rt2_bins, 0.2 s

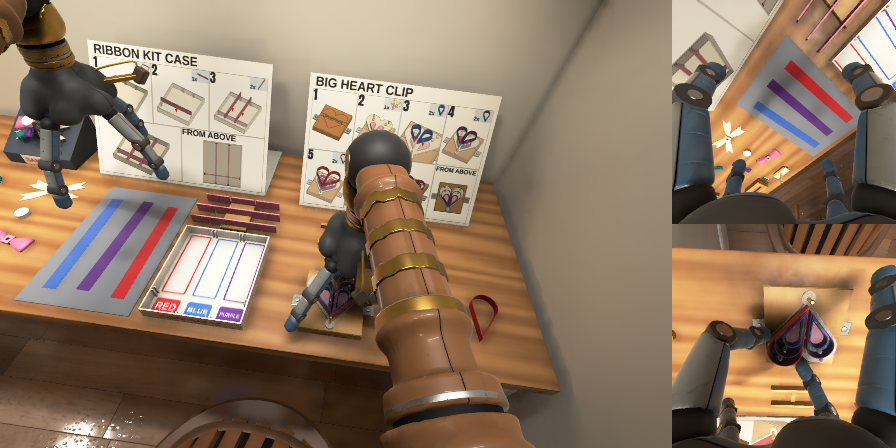R 397 -160 45, 0 0 -100, 62 79 0, 59, tips 0 -40 179, 137 0 165, 0 39 180, -138 0 165. L 479 341 159, 0 0 -100, 0 -100 0, 195, tips 0 110 179, 110 0 179, 0 -110 179, -110 0 179. Camera 67 -150 569, 67 7 -74, 19 -98 8

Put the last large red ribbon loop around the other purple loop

0 128 128 128 128 128 128 172 128 128 128 131 128 125 128 128 128 126 128 126 128 128 128 128 128 128 0 128 128 128 128 128 128 128 128 128 128 128 128
